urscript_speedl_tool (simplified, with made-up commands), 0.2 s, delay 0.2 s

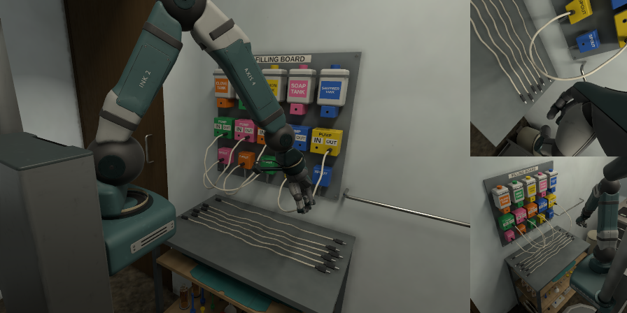R 207 348 637, 21 88 -43, 54 26 80, 6, tips 18 32 107, 18 62 108, 6 44 74. Base. Camera 591, 1 28 96, 100 -3 0

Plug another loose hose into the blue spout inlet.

speedl(in_tool([0.061, 0.110, 0.198, -0.21, 0.01, 0.28]), a=5)
rq_move(240)
set_thumb([0.000, 0.000, 0.000])
set_index([0.000, 0.000, 0.000])
set_middle([0.000, 0.000, 0.000])
set_base([0.000, 0.000, 0.00])
